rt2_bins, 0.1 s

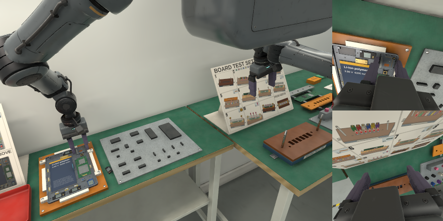R 238 -351 174, 1 -20 -98, -4 -98 20, 94. L 451 416 25, -1 1 -100, -1 -100 -1, 43. Base. Camera -362 405 587, 78 -38 -49, -46 -89 -6

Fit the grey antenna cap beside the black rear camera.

0 128 128 128 128 128 128 0 128 128 129 128 127 128 248 128 128 128
